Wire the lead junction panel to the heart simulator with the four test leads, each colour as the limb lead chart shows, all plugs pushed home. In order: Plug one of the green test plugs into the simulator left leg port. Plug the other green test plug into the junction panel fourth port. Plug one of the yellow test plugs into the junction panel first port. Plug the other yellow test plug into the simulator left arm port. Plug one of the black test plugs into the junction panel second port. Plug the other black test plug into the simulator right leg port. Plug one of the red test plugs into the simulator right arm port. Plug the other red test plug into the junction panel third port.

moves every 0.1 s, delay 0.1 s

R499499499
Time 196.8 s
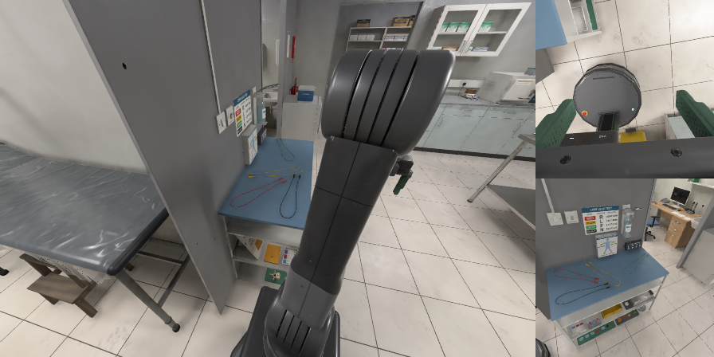C537 R595599367500600500595500470110e534513302

B501499501
B502497503
R500500500 B504493505
B506490508
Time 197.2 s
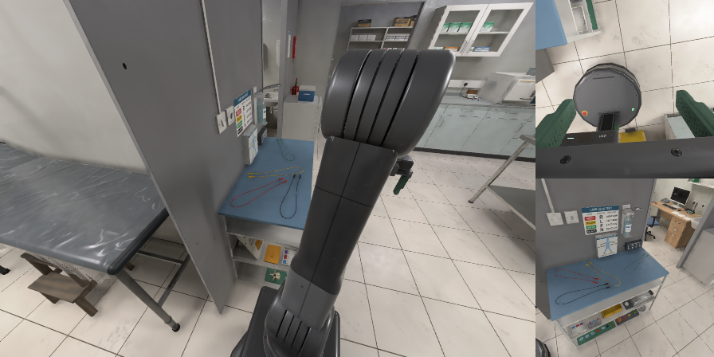C537 R595599366500600500595500470110e534513302

B508487511
B510483514
B512480516
B514477519
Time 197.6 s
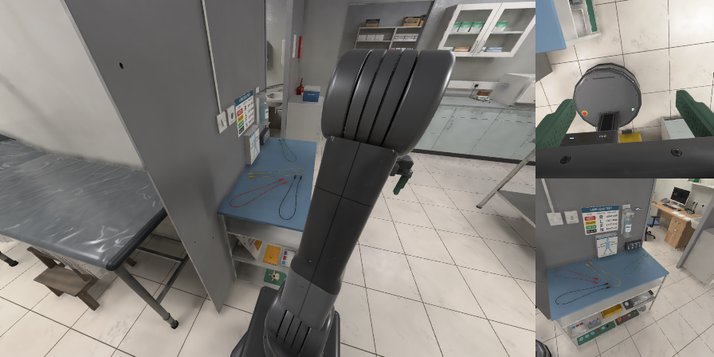C537 R595599367500600500595500470110e534513303

B516474522
B518471524
B520469526
B522466529
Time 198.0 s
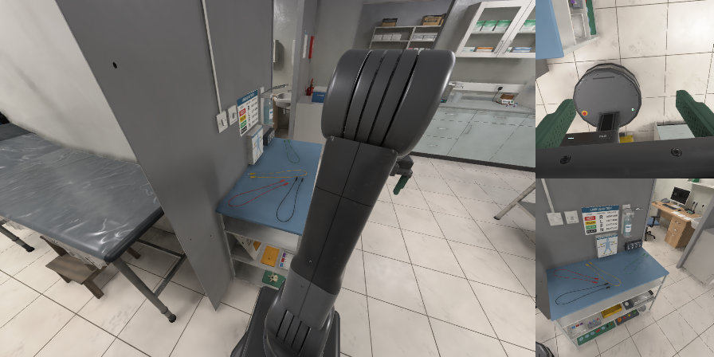C537 R595599367500600500595500470110e534513303

B524463531
B526460533
B527458535
B529456538
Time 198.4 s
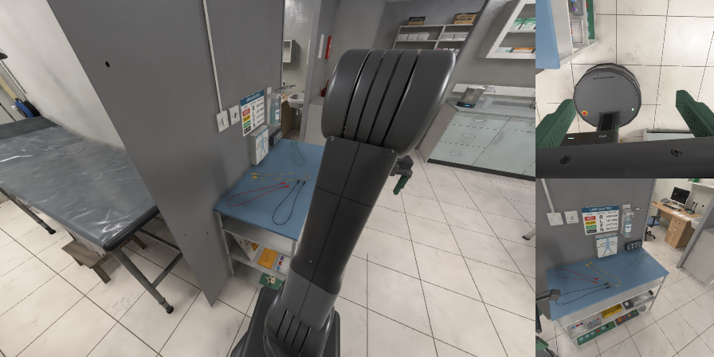C537 R595599367500600500595500470110e534513303

B530453540
B532451541
B533449542
B534448544
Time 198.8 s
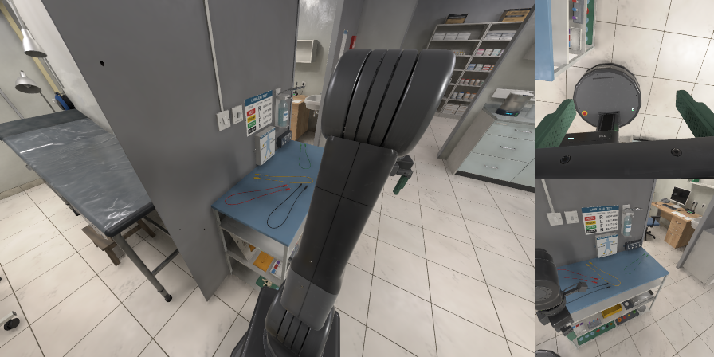C537 R595599367500600500595500470110e534513303

B536446546
B537444547
B538443548
B538442550
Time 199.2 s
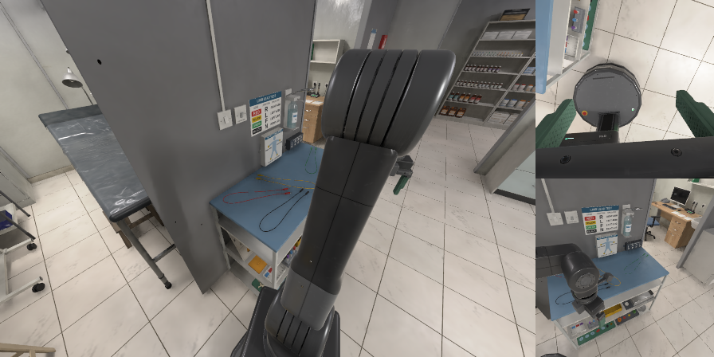C537 R595599367500600500595500470110e534513303

B539440551
B540439551
B541439552
B542439553
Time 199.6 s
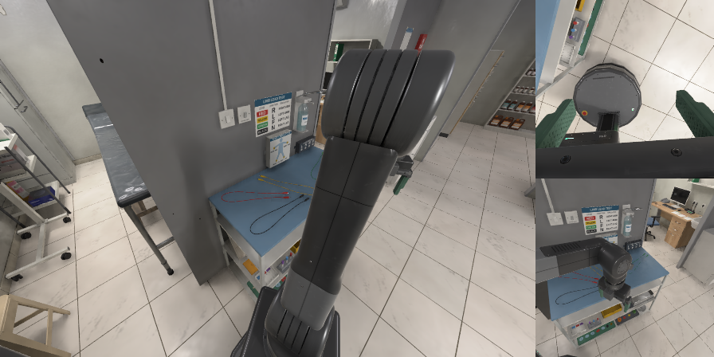C537 R595599367500600500595500470110e534513303

B542438553
B541437553
B541437553
B542438553
